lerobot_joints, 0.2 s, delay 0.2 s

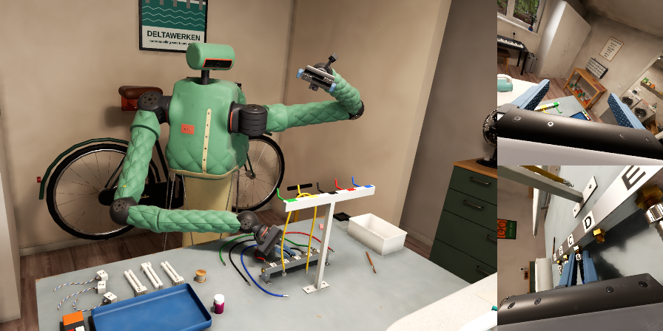R joints 50 -2 -86 95 -145 37 80, 514 497 43, 11 87 -48, 40 -48 -78, 12. L joints 81 122 -43 143 79 -31 -120, 447 503 686, 99 -11 -7, -9 -95 29, 110. Torso joints 709. Camera 1736 471 784, -94 -13 -31, -16 98 8
{"right_j1.pos": 49.6, "right_j2.pos": -1.8, "right_j3.pos": -86.4, "right_j4.pos": 94.7, "right_j5.pos": -145.1, "right_j6.pos": 36.7, "right_j7.pos": 79.7, "right_grip.pos": 11, "left_j1.pos": 81.2, "left_j2.pos": 122.2, "left_j3.pos": -43.2, "left_j4.pos": 142.7, "left_j5.pos": 79.4, "left_j6.pos": -31.1, "left_j7.pos": -120.0, "left_grip.pos": 100, "t1.pos": 708.9}

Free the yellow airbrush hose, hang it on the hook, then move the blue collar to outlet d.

{"right_j1.pos": 58.3, "right_j2.pos": -7.3, "right_j3.pos": -92.9, "right_j4.pos": 95.0, "right_j5.pos": -151.3, "right_j6.pos": 58.5, "right_j7.pos": 78.4, "right_grip.pos": 7, "left_j1.pos": 81.1, "left_j2.pos": 122.2, "left_j3.pos": -43.1, "left_j4.pos": 142.7, "left_j5.pos": 79.4, "left_j6.pos": -31.2, "left_j7.pos": -119.9, "left_grip.pos": 100, "t1.pos": 708.6}
